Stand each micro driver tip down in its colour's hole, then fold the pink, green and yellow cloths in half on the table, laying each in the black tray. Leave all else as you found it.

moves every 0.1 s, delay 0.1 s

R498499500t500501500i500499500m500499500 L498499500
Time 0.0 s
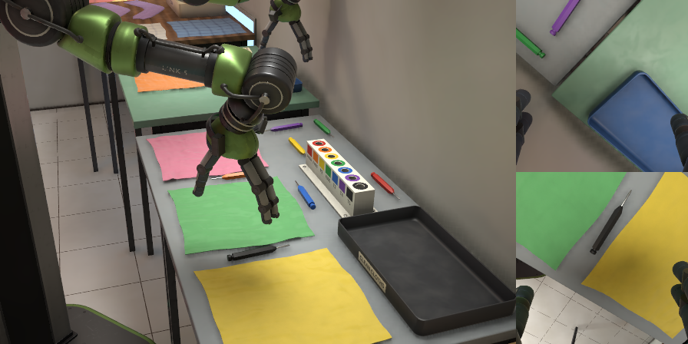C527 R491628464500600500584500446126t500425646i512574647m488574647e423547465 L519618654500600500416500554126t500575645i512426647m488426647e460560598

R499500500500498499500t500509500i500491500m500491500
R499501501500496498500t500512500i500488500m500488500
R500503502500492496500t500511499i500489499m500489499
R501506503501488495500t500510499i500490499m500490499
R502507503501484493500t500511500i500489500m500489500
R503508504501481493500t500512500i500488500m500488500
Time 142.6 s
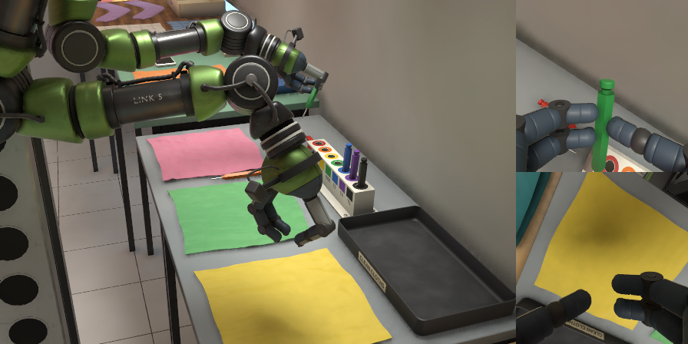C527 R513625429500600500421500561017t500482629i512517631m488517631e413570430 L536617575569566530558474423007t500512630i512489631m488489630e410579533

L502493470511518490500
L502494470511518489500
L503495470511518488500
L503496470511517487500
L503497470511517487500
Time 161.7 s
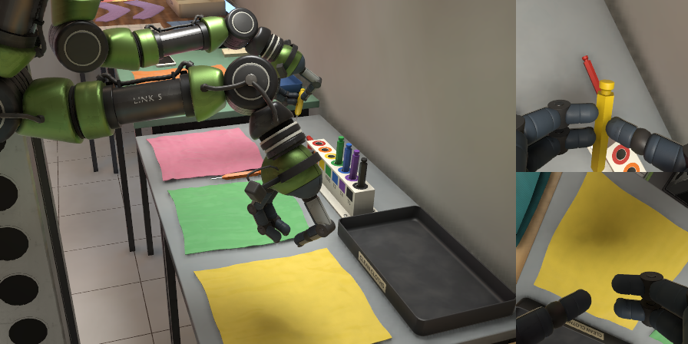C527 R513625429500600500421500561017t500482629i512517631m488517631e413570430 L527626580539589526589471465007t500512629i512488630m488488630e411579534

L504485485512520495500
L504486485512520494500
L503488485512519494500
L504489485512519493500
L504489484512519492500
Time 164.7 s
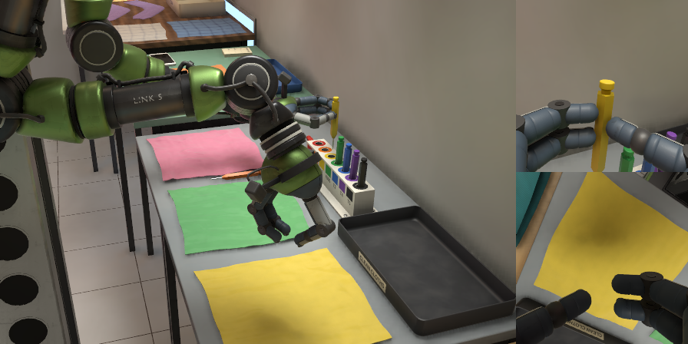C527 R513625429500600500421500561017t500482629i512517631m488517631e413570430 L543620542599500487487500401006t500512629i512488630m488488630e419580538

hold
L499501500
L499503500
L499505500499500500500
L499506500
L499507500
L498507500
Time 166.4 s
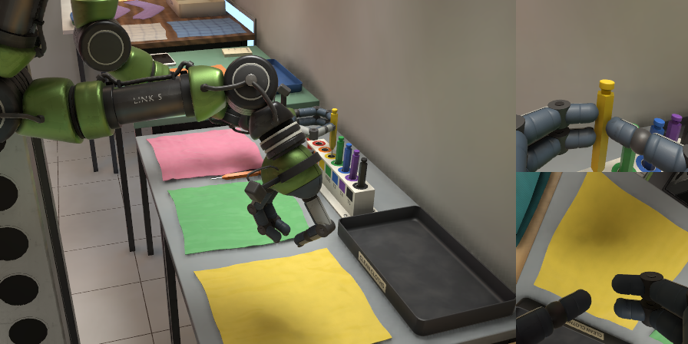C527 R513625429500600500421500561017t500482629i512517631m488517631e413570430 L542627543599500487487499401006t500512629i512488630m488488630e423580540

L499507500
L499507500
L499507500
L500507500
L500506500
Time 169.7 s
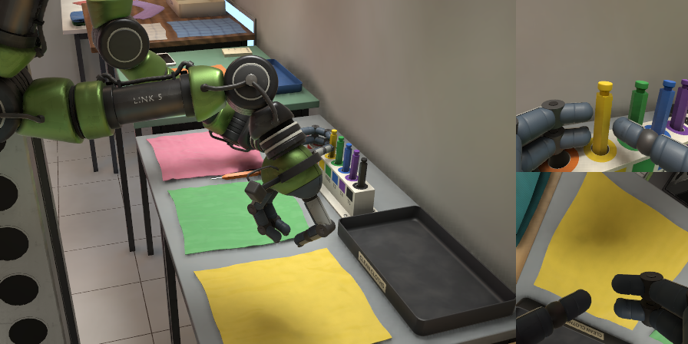C527 R513625429500600500421500561017t500482629i512517631m488517631e413570430 L542639543599500487487499401017t500518630i512484631m488484631e431580543

L484498502
L471496504499500501500
L462495505498500503500
L456494506496499508500
L456494506494499514500
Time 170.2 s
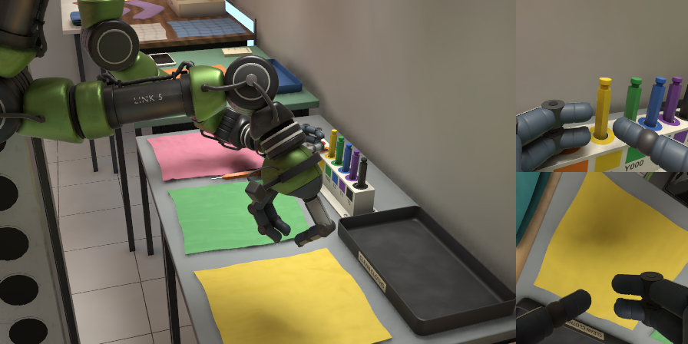C527 R513625429500600500421500561017t500482629i512517631m488517631e413570430 L534638544599502486486498401017t500518630i512484631m488484631e421580538

L460495505493499519500
L466496505493500521500
L471497504493500522500
L475498504493500522500
L478499504494499523500
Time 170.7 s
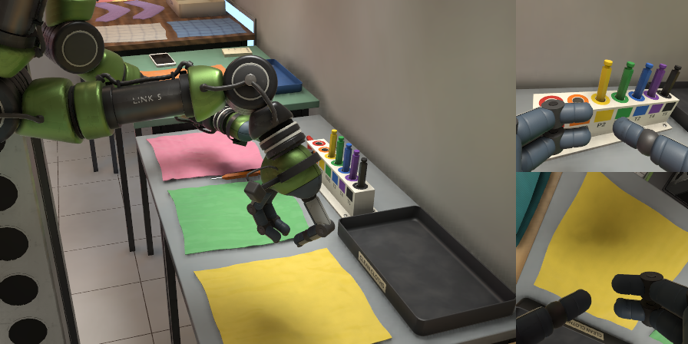C527 R513625429500600500421500561017t500482629i512517631m488517631e413570430 L519637546595526486489485402017t500518630i512484631m488484631e408578528

L480500504494499523500
L481500503495499523500
L482501503495500523500
L484502503496499523500
L485502503497499523500
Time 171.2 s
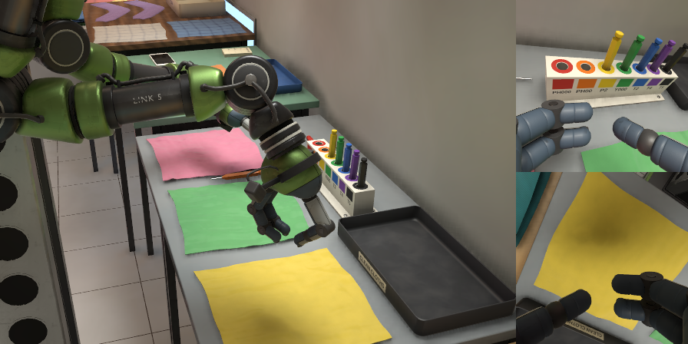C527 R513625429500600500421500561017t500482629i512517631m488517631e413570430 L511637547583554483496476403017t500518630i512484631m488484631e405577524

L486503502498499523500
L486504502498499524500
L487505502498499524500
L488505502498499524500
L488506502499499523500
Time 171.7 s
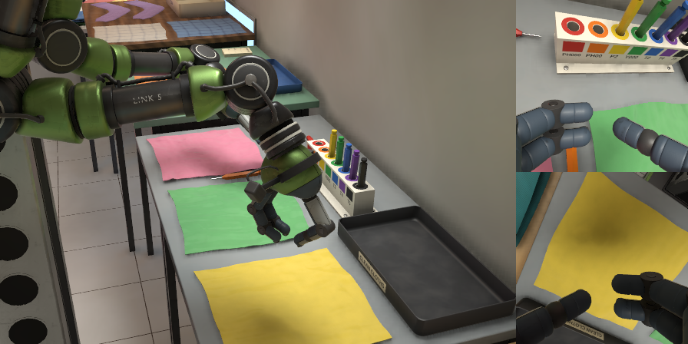C527 R513625429500600500421500561017t500482629i512517631m488517631e413570430 L505640548562577482506473404017t500518630i512484631m488484631e405577525

L488507501499498523500
L488509501500498523500
L489510501500498524500
L490512501500497524500
L490514501500497524500
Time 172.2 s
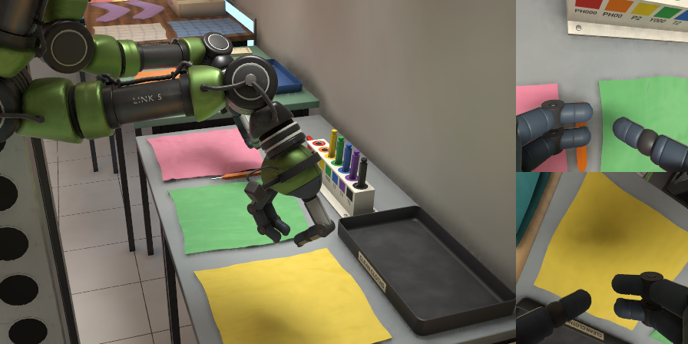C527 R513625429500600500421500561017t500482629i512517631m488517631e413570430 L500643549534592483517476405017t500518630i512484631m488484631e408578529

L490515501500497522500
L491516500500497520500
L492516500500498515500
L492516499500499511500
L494512500
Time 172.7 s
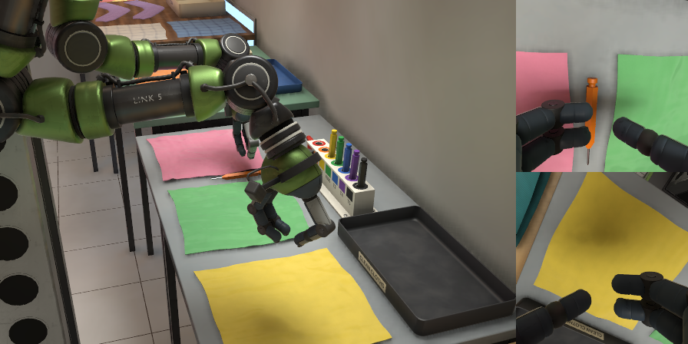C527 R513625429500600500421500561017t500482629i512517631m488517631e413570430 L496650549508598483527482405017t500518630i512484631m488484631e413579534

hold
hold
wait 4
L501500500
hold
hold
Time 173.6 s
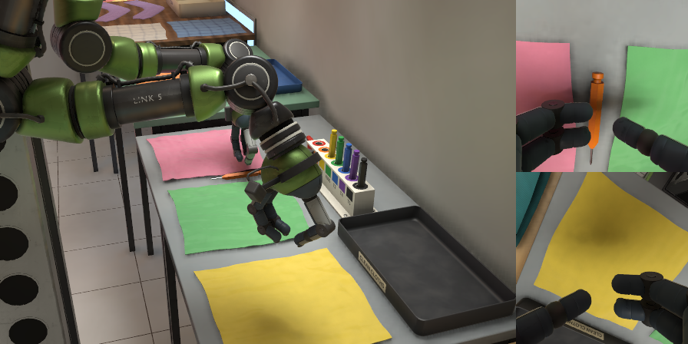C527 R513625429500600500421500561017t500482629i512517631m488517631e413570430 L494652549505598483527483405017t500518630i512484631m488484631e414579534

hold
hold
L499501500
L498503501499500500500
L498507501
L498510501498500500500
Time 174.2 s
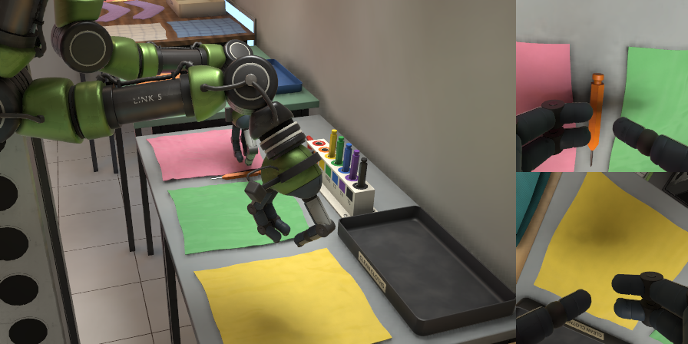C527 R513625429500600500421500561017t500482629i512517631m488517631e413570430 L494653549505598483527482406017t500518630i512484631m488484631e414579535

L498513501
L498514501
L498514500
L499513500
L500511500
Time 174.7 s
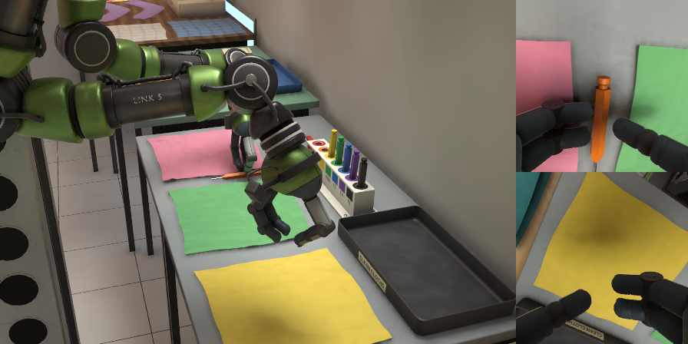C527 R513625429500600500421500561017t500482629i512517631m488517631e413570430 L494659550505598481527481406017t500518630i512484631m488484631e416580535

L500508500
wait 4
L499500500
L499501500
hold
hold
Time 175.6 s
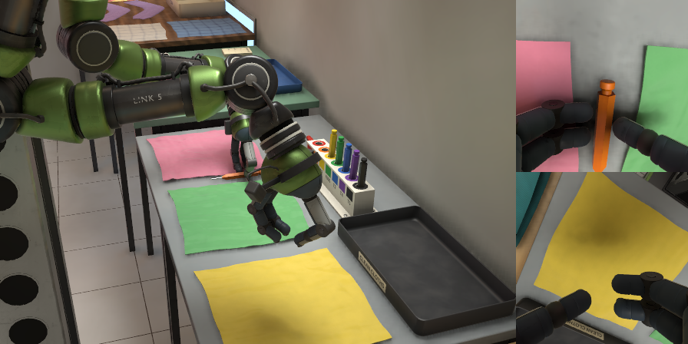C527 R513625429500600500421500561017t500482629i512517631m488517631e413570430 L494661550505598482527481406017t500518630i512484630m488484630e417580536

hold
Li500499500
hold
Lm500499501
hold
hold
Li500499501
hold
hold
Lm500498501
hold
Li500498501
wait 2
Lt500495500i500505500m500505500
hold
Lt500495500i500505500m500505500
Lt500499500i500505500m500505500
Lt500498498i500502499m500501499
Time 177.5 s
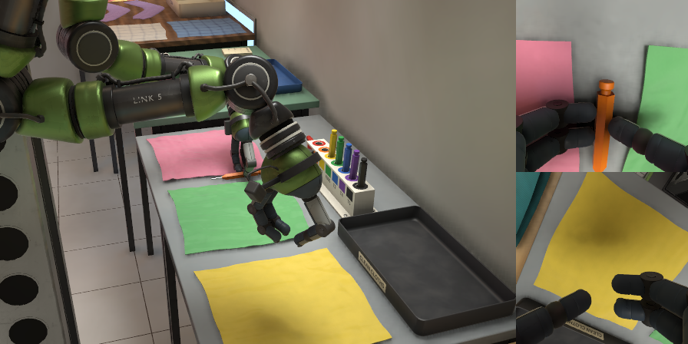C527 R513625429500600500421500561017t500482629i512517631m488517631e413570430 L494661550505598482527481406009t500514630i512487631m488488631e417580536

Lt500495497i500503498m500503498
Li500503498
hold
hold
L500499500
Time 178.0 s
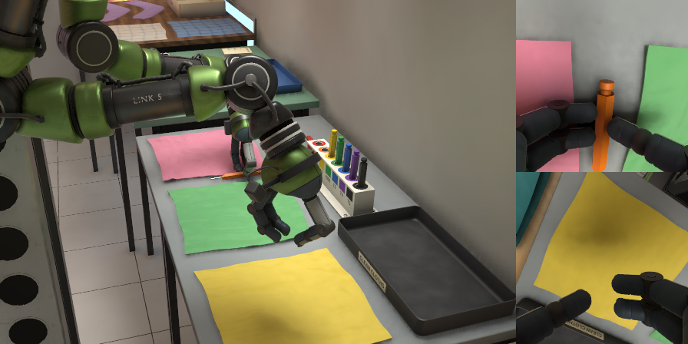C527 R513625429500600500421500561017t500482629i512517631m488517631e413570430 L494661550505598482527481406008t500513629i512488631m488488630e417580536

hold
L500498499
L500498499
L500498499
L500497500
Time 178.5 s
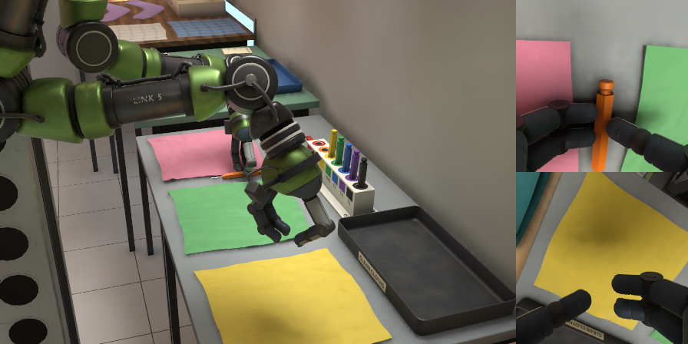C527 R513625429500600500421500561017t500482629i512517631m488517631e413570430 L494661550505598481527481406007t500512629i512488631m488488630e416580536

hold
L499497500
hold
hold
L500499500
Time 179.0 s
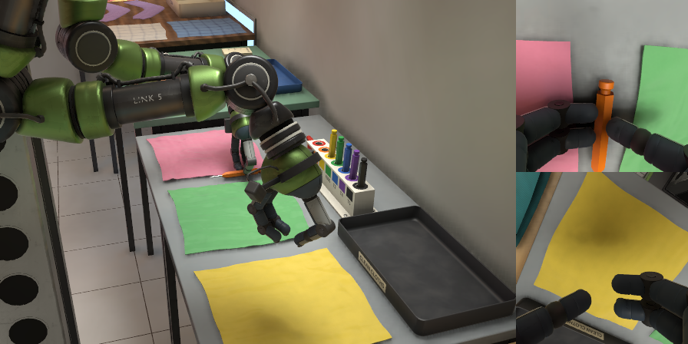C527 R513625429500600500421500561017t500482629i512517631m488517631e413570430 L494660550505598481527481406007t500512629i512488631m488488630e416580535

hold
hold
hold
hold
hold
hold
hold
hold
hold
hold
L499499500
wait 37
L500492500
L501484500500500499500
L502474499501500496500
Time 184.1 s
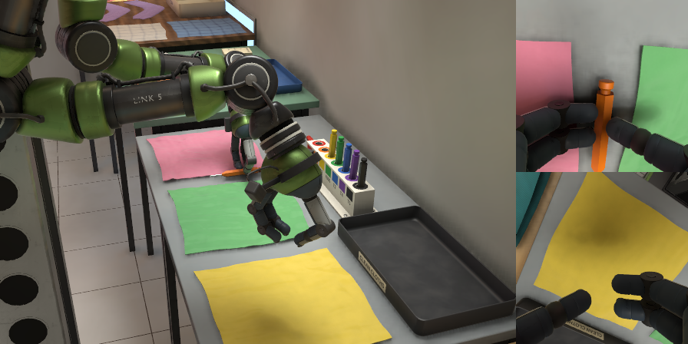C527 R513625429500600500421500561017t500482629i512517631m488517631e413570430 L494658550505598481527481406007t500512629i512488631m488488630e416580535

L503468499501500492500
L504465499502501486500
L506465500503501482500
L507467500503502479500
L509468501503502478500
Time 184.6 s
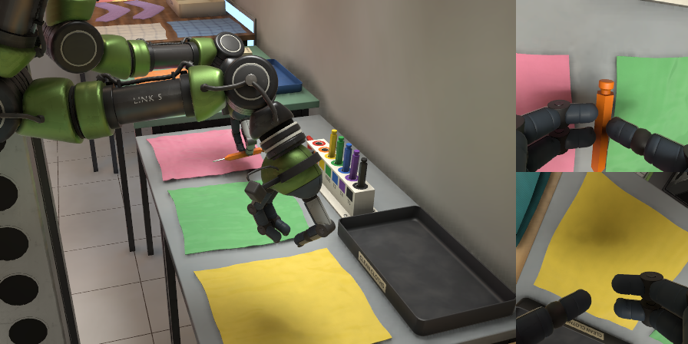C527 R513625429500600500421500561017t500482629i512517631m488517631e413570430 L496645550522596484523479405007t500512629i512488631m488488630e408578530

L511470501503502477500
L513472501503503477500
L514475500503503477500
L514477500503503478500
L511483500502502483500
